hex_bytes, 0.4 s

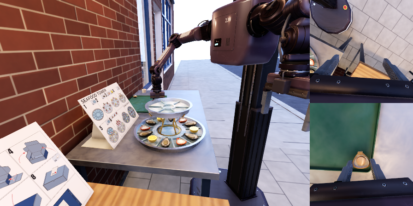R 3 437 1187, 0 100 0, 100 0 -2, 43. L 359 204 416, 0 100 0, 25 0 -97, 110. Base. Camera 482, -2 33 95, 100 5 0

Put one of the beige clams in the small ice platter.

7FE808658800800800AAA800800800800800800000800800800
